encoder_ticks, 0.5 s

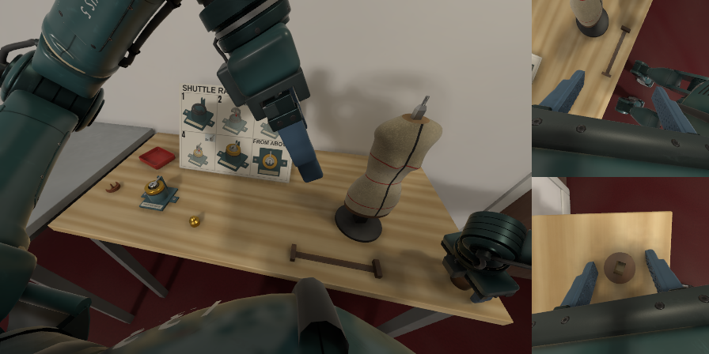R joints 75 73 -98 123 -125 91 133, 360 -391 16, 8 -42 -91, -98 -21 0, 65. L joints 99 27 -55 117 -71 95 19, 318 12 354, 9 -43 -90, -98 -20 0, 92. Torso joints 312. Base. Head 11 43. Camera 111 16 485, 72 14 -68, 20 -98 0
2898,2881,929,3449,622,3078,3565,65,3177,2360,1424,3381,1242,3128,2262,92,312,0,0,2048,2178,2537

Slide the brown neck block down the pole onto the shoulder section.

2898,2881,929,3449,622,3079,3564,12,3177,2360,1424,3381,1242,3128,2262,92,312,0,0,2048,2177,2537
